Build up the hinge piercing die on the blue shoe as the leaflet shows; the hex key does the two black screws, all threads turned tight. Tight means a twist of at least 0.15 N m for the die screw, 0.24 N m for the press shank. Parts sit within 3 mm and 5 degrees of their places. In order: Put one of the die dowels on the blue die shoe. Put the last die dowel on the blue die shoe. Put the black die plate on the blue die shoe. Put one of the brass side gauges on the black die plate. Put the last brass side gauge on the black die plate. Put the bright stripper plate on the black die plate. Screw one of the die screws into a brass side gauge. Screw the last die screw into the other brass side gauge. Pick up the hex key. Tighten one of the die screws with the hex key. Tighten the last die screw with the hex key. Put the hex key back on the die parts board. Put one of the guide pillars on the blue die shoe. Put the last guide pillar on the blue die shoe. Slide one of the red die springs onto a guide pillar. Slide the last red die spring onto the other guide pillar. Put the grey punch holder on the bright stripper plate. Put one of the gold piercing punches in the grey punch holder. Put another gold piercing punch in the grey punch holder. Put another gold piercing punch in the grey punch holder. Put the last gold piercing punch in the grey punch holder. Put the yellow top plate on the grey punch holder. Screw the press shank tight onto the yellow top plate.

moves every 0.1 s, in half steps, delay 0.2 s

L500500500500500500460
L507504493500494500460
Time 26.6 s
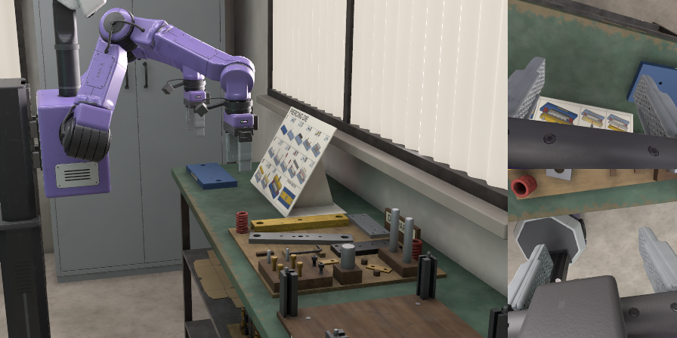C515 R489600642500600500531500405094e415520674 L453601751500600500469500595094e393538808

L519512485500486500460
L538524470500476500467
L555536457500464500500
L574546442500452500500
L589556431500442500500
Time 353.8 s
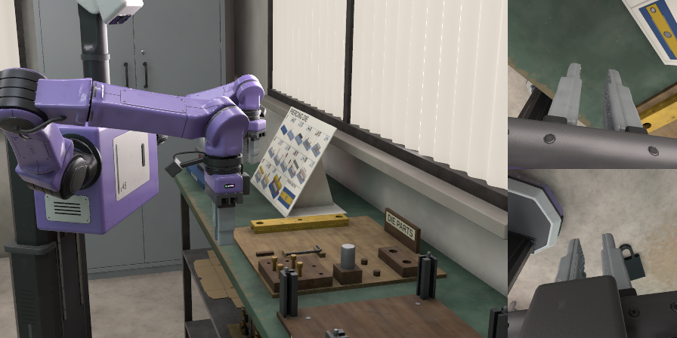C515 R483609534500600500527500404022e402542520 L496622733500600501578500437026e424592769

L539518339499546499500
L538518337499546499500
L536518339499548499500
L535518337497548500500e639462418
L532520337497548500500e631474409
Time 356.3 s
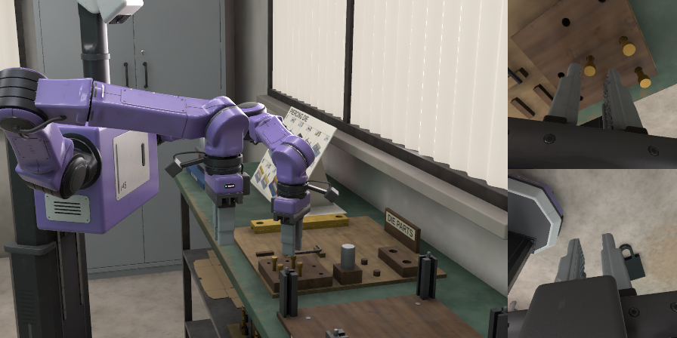C515 R484609534500600500527500404022e402542520 L519639598500600500454500411026e495579678

hold
L501500501
L503502506
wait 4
L503510500
L506518500500502500500
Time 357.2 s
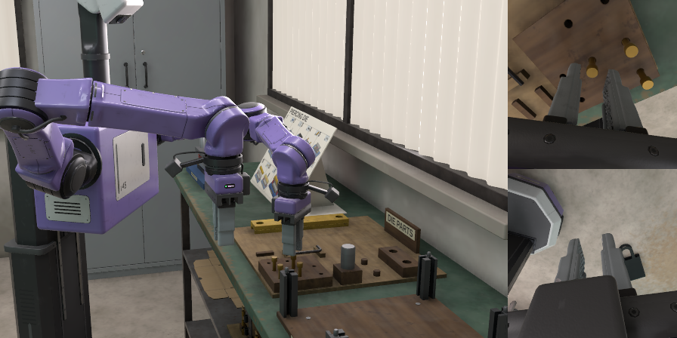C515 R484609534500600500527500404022e402542520 L519640598500600500454500411026e496580679

L506524500
L503520500
L501514501
hold
hold
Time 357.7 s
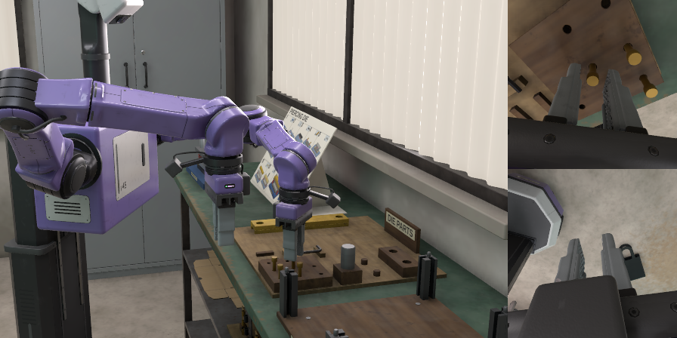C515 R484609534500600500527500404022e402542520 L520643598500600500453500412026e496581678

L500500500
L500500500500500500474
hold
hold
hold
hold
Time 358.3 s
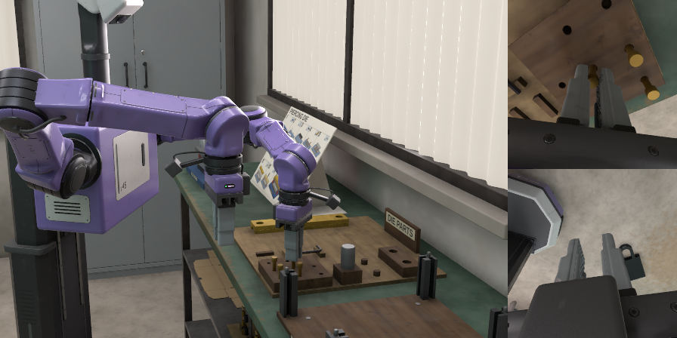C515 R484609534500600500527500404022e402542520 L520644598500600500453500412012e496582678

hold
L500486500
L500470500
L500456500
L499448501
L498446510
L498444524500498500500
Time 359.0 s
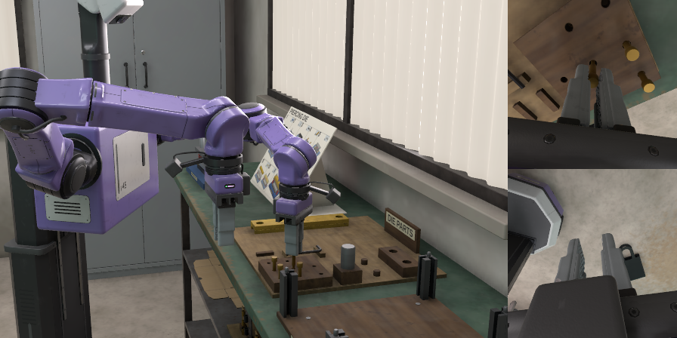C515 R484609534500600500527500404022e402542520 L520639598500600500453500412012e496580679

L494452549500488500500
L491462576499478501500
L487470610499468501500
L486472635500462500500
L483470655501458501500
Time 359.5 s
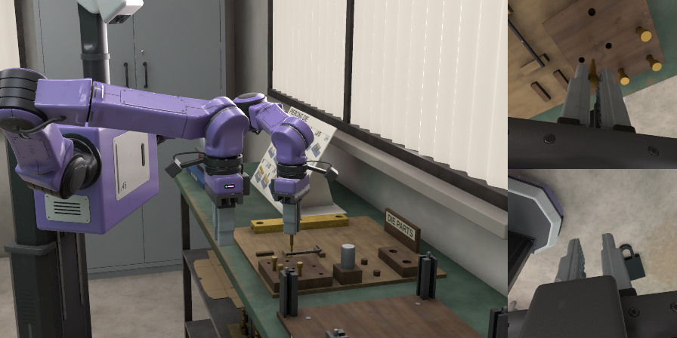C515 R483609534500600500527500404022e402542520 L519630606500600500460500408012e496574686

L479468663501456501500
L479466666501454501500
L479466666501454501500
L478468668501454501500
L475468667501454501500
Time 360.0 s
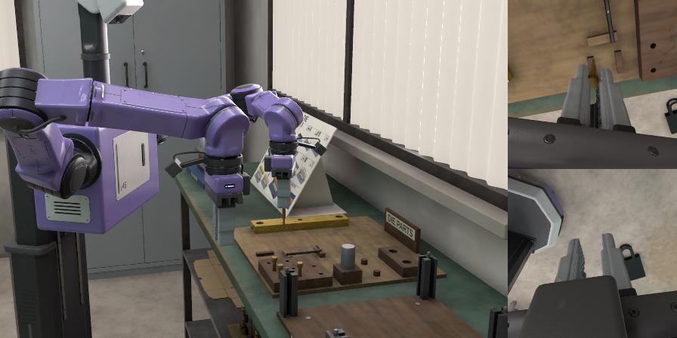C515 R484609534500600500527500404022e402542520 L516623637501600499488499401012e494572716

L472468667503454503500
L471466666503454503500
L471466666501454501500
L469468664501454501500
L467468664501454501500
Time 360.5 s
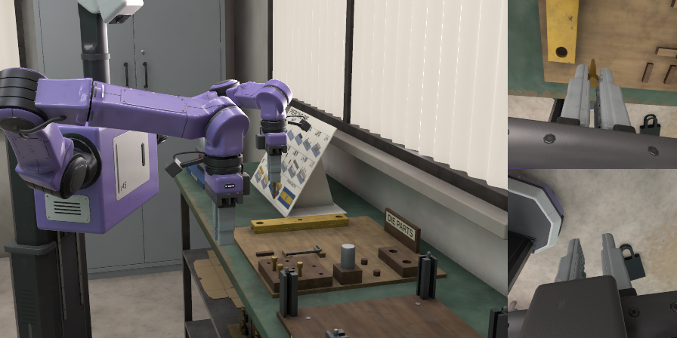C515 R484609534500600500527500404022e402542520 L511617671501600499520499402012e478572745

L464468664503454503500
L464468664503454503500
L461468664501454501500
L460468663501454501500
L457470662501454501500e391548527
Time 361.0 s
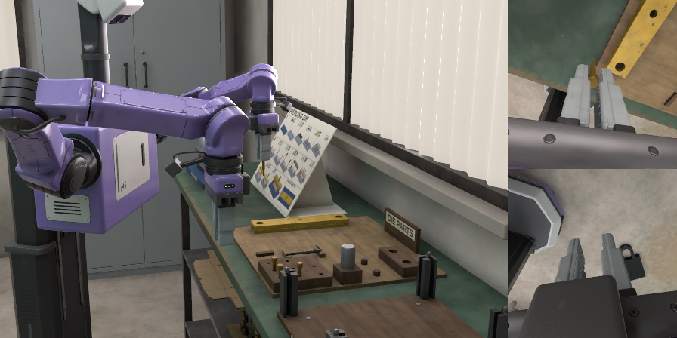C515 R483609534500600500527500404022e402542520 L504610704501600499549499413012e454580763

L455472661501454501500e390524520
L454476662503452503500e381494515
L450480664503452503500e377476508
Re499498501 L448484665504452502500e377458497
L445490665503454500500e383454488
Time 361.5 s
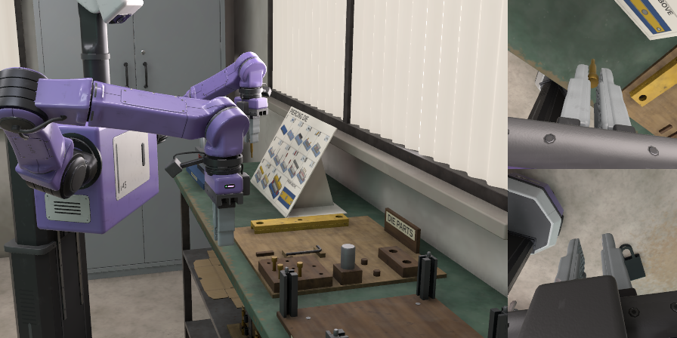C515 R483609534500600500527500404022e402542520 L496605736501600498574498433012e431590769

L445496665503454500500e399462485
L442500665503454500500e419472483
L441508663503452500500
L438516663503452500500
L436522660501452501500
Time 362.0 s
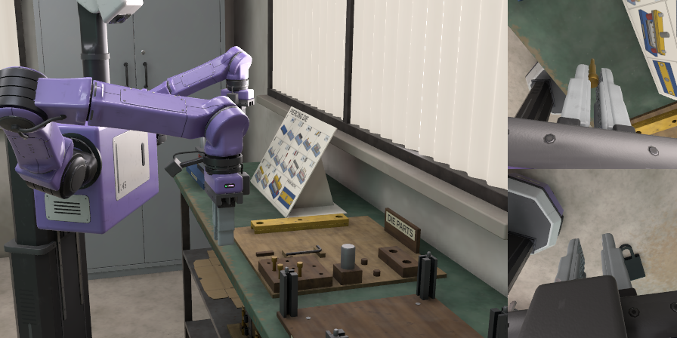C515 R483609534500600500527500404022e402541520 L485603768501600499592499460011e409583768

L434530659501454501500
L433534657501454501500
L433540654503454500500
L433540654503454500500
L433540652503454500500
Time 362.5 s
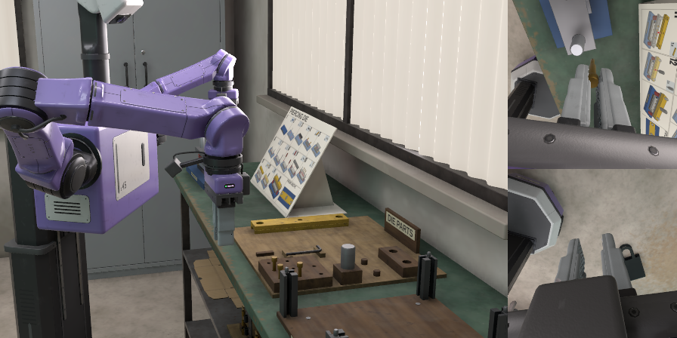C515 R483609534500600500527500404022e402541520 L472608800501600499600499491011e401582765

L435540647501456501500
L441536631501460501500
L450532611504466502500
L464532579504476502500
L477530551
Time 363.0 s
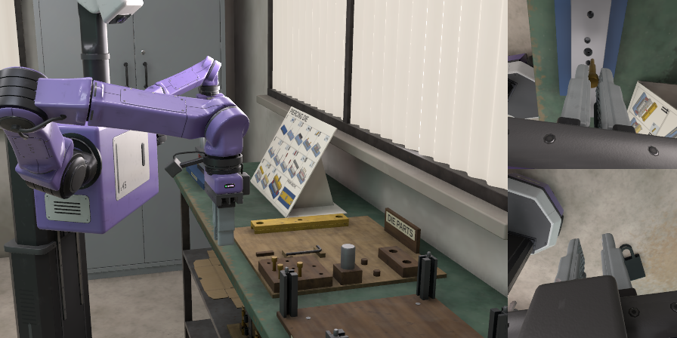C515 R483609534500600500527500404022e402541520 L460616829501600499598499522011e406583767

L489524526
hold
L498504504500498500500
hold
hold
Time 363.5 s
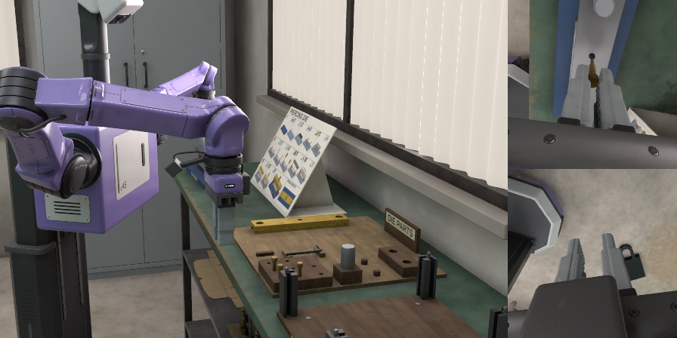C515 R484609534500600500527500404022e402541520 L456621837500600500596500529011e411585768

hold
L500502500
L500508500
L499512499
L499514499
L499514499
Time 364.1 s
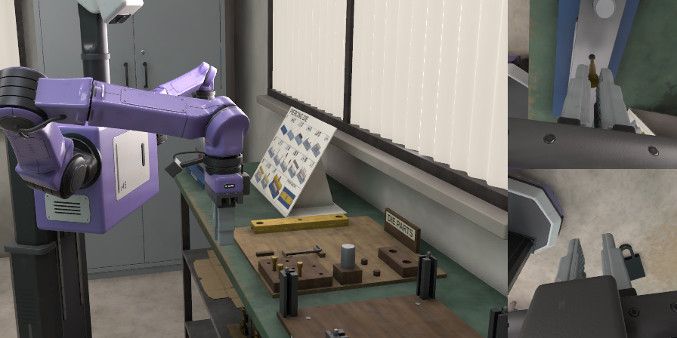C515 R483609534500600500527500404022e402541520 L456621837500600500595500530011e412585768

L500514500
L500514500
L500514500
L500514500
L500514500
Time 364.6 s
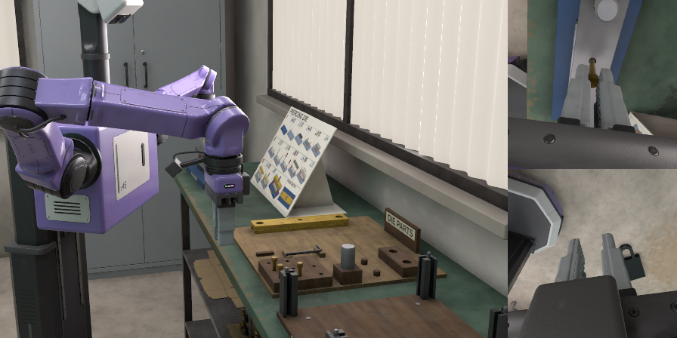C515 R483609534500600500527500404022e402541520 L456624837500600500595500530011e411586768

L500514500
L500514500
L501514499
L500516500
L500516500
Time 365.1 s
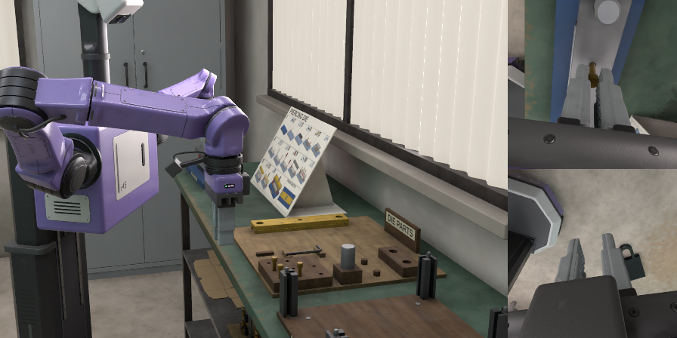C515 R483609534500600500527500404022e402541520 L456627837500600500595500530011e411588768

L500516500
L500514500
L499514499
L499514499
L500514500
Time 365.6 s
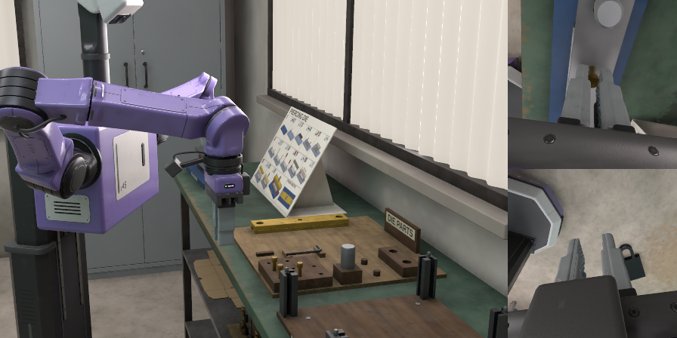C515 R483609534500600500527500404022e402541520 L456631837500600500595500530011e411590768

L500514500
L500514500
L500514500
L500514500
L500514500
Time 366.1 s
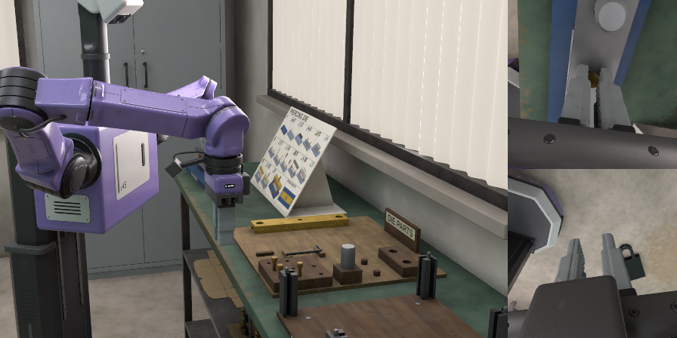C515 R484609534500600500527500404022e402541520 L456634837500600500595500530011e410591768

L500512500
hold
hold
L501502501
L499502501
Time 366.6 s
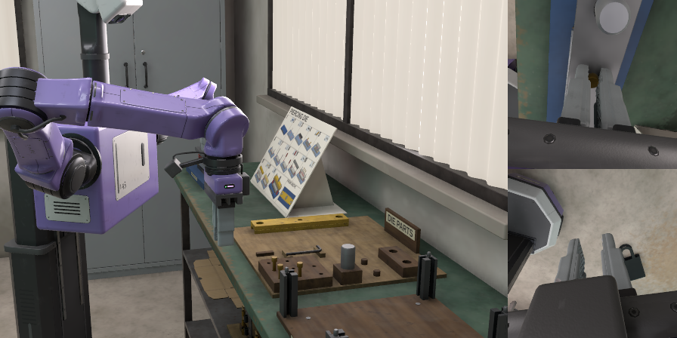C515 R483609534500600500527500404022e402541520 L456635837501600501595499530011e410592768

hold
hold
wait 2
L500500500501500501513
hold
hold
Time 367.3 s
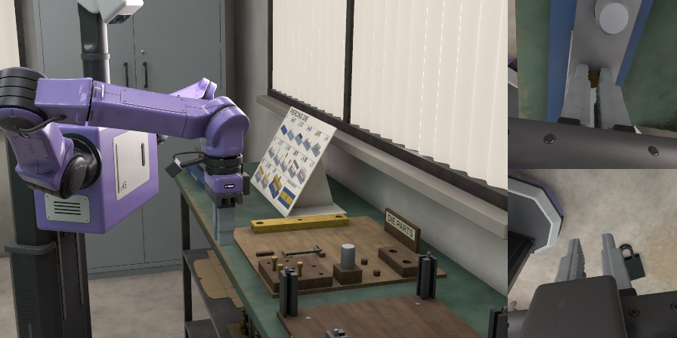C515 R483609534500600500527500404022e402541520 L456635837501600500595499530013e410592768

hold
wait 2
L500498500
L500488500
L500474500
L502452496
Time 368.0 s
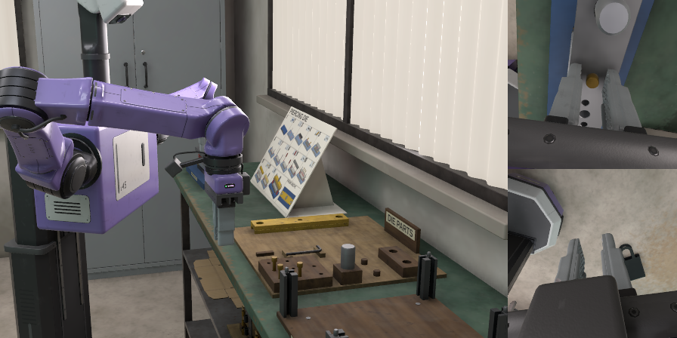C515 R484609534500600500527500404022e402541520 L456635837500600501595500530025e410592768

L505434487500502500500
L514434468500508500500
L523446449499518501500
L539464418499530501500
L551480390499538501500
